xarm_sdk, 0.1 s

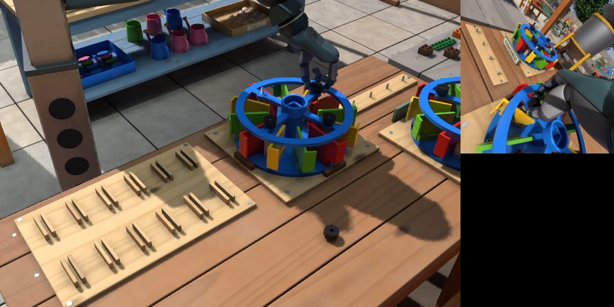R 445 -376 105, 1 0 -100, 69 -72 0, 11, tips 14 28 125, 17 64 126, 6 45 77. Base. Camera -53 -1188 680, 26 72 -64, 94 -34 0
arm.set_servo_cartesian([444.8, -376.4, 105.0, 179.7, -0.2, 43.9])
arm.set_gripper_position(97)
arm.move_thumb(13.8, 28.2, 125.0)
arm.move_index(16.6, 63.8, 125.8)
arm.move_middle(6.4, 44.5, 77.5)
base.move(0.0, 0.0, 0.0)

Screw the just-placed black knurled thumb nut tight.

arm.set_servo_cartesian([444.6, -376.1, 105.2, 179.8, -0.2, 43.8])
arm.set_gripper_position(101)
arm.move_thumb(17.2, 24.7, 124.9)
arm.move_index(14.2, 67.3, 125.8)
arm.move_middle(6.4, 44.5, 76.6)
